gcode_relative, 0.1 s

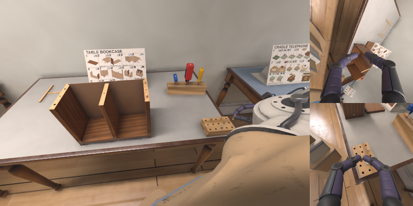R 117 -586 146, 62 44 -64, 58 -82 0, 3, tips 0 -9 146, 0 11 146. L 406 327 358, 52 -42 -74, 82 0 57, 16, tips 0 16 146, 0 -16 146. Base. Head -40 44. Camera 81 -54 587, 55 -46 -69, -64 -77 0

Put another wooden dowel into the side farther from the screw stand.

T1 G91 G1 X0.0 Y0.1 Z6.8 A0.0 B0.0 C0.0 S0.0
T2 G91 G1 X0.0 Y0.0 Z0.0 A0.0 B0.0 C0.0 S16.3
